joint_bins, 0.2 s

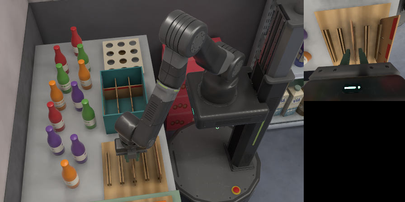R joints -41 48 97 0 36 131, 447 245 66, 0 0 -100, -100 0 0, 26. Torso joints 473. Base. Camera 453 873 1238, -8 -60 -79, -99 14 0

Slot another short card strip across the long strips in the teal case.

128 128 128 128 128 128 0 128 128 128 128
